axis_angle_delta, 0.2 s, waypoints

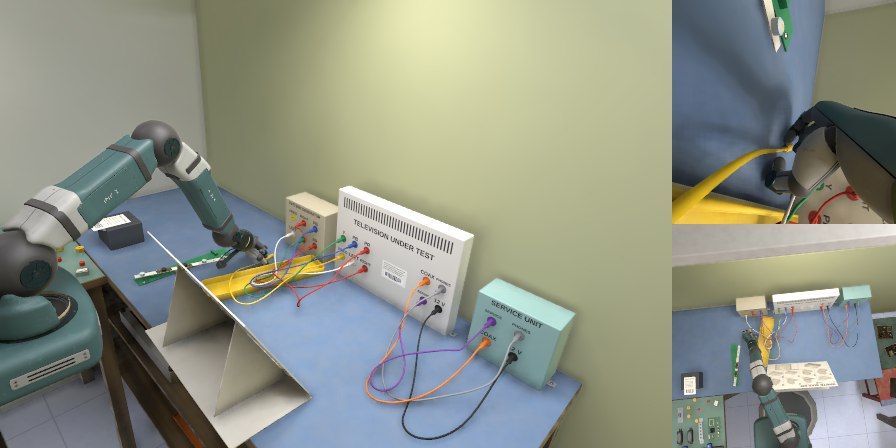R 704 213 1, 59 -32 -74, 48 88 0, 14, tips 17 27 106, 17 67 108, 6 43 74. Base. Camera 16 -795 720, 63 65 -43, 73 -68 5

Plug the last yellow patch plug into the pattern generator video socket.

position: 0.6 0.3 0.0; gripper: 1.4; thumb: 0.0 0.0 0.0; index: -0.1 -0.1 0.0; middle: 0.0 0.0 0.0
base: 0.0 0.0 0.0
